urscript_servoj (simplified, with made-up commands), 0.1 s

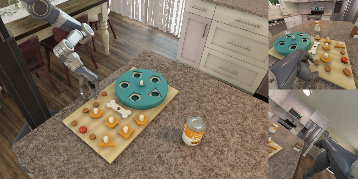R joints -55 19 48 134 4 -69 -16, 484 -101 238, 65 17 -74, 72 19 67, 96, tips 15 -12 123, 21 106 124, 4 106 125, -13 107 122, -28 104 102. L joints 89 40 -113 126 -2 -74 104, 450 220 49, 44 -36 -82, -63 -77 0, 20, tips 15 -23 125, 15 -71 125, 6 -43 74, -10 -40 66, -21 -39 59. Torso joints 601. Base. Camera 1063 -6 720, -55 43 -71, 62 79 0
right: servoj([-0.9583, 0.3336, 0.8397, 2.3406, 0.0649, -1.2072, -0.2866])
right: rq_move(0)
right: set_thumb([0.015, -0.012, 0.123])
right: set_index([0.021, 0.106, 0.124])
right: set_middle([0.004, 0.106, 0.125])
right: set_ring([-0.013, 0.107, 0.122])
right: set_little([-0.028, 0.104, 0.102])
left: servoj([1.5611, 0.6977, -1.9743, 2.1913, -0.0306, -1.2903, 1.8110])
left: rq_move(203)
left: set_thumb([0.015, -0.023, 0.125])
left: set_index([0.015, -0.071, 0.125])
left: set_middle([0.006, -0.043, 0.074])
left: set_ring([-0.010, -0.040, 0.066])
left: set_little([-0.021, -0.039, 0.059])
set_torso([0.601])
set_base([0.000, 0.000, 0.0000])

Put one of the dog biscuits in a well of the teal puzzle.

right: servoj([-0.9572, 0.3353, 0.8391, 2.3410, 0.0650, -1.2091, -0.2877])
left: servoj([1.5548, 0.6904, -1.9685, 2.1872, -0.0364, -1.2981, 1.8138])
left: set_thumb([0.015, -0.022, 0.125])
left: set_middle([0.006, -0.043, 0.075])
left: set_little([-0.021, -0.039, 0.060])
set_base([0.000, 0.000, -0.0002])
